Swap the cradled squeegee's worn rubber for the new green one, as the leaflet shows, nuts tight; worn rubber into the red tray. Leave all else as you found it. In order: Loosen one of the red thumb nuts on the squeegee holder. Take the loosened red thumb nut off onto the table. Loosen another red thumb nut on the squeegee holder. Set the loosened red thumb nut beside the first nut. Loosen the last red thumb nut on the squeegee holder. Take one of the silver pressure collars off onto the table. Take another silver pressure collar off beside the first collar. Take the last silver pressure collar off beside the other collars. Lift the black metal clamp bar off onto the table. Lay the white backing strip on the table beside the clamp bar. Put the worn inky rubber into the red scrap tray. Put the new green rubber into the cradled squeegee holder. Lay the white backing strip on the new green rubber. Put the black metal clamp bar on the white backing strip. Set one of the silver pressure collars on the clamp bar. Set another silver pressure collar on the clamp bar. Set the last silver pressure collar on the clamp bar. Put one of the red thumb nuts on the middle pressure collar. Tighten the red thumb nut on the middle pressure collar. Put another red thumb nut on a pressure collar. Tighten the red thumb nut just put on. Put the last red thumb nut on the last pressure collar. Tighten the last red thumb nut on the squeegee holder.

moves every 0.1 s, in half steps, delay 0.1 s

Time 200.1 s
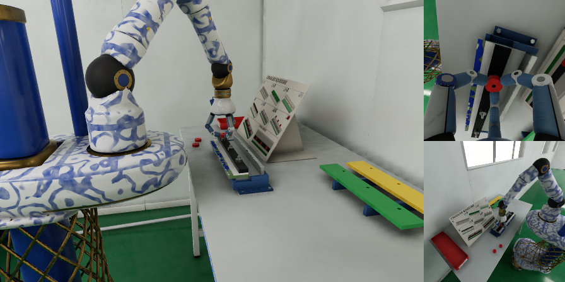C518 R504583519501600500599499513024t500480631i516510632m483510632e475458476

R499498498500388500500m511495493
R499498498500388500500
R499498498500388500500
R499498498500388500500
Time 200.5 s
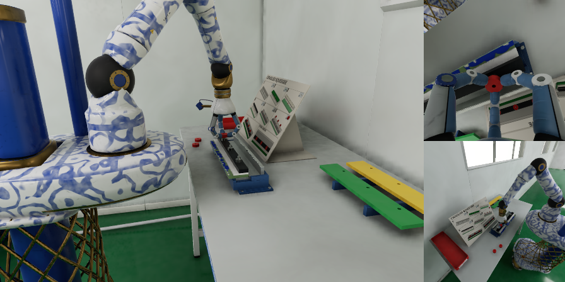C518 R503583519501600501558499582024t500480631i517510632m484511632e481459471

R500498500500388500500
R500498500500388500500
R500498500502388499500
R499498498502388499500
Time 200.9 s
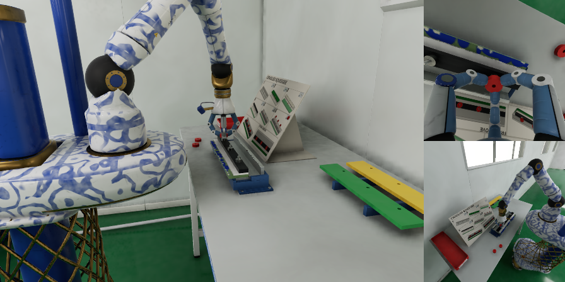C518 R503583519500600501479499598024t500480632i517510632m484511632e487461465

R500498500500388500500
R502498499500388500500
R502498499502388499500
R500498500502388499500
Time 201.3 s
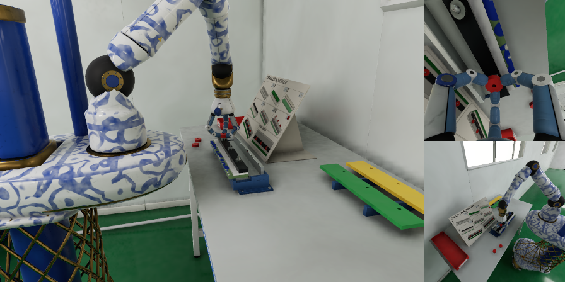C518 R503583518499600501414499551024t500480632i517510632m484511632e494464460

R500498500499388498500
R500498500499388498500
R501498502502388499500
R501498502502388499500
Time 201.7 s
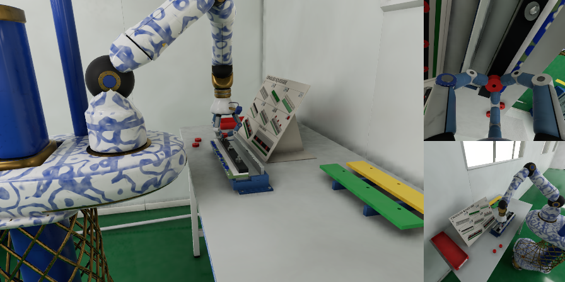C518 R503583518500600500404500471024t500480632i517510632m484511632e500469455

R500498500502388499500
R500500500502390499500
R500502500500408500500
R498500501499432498500
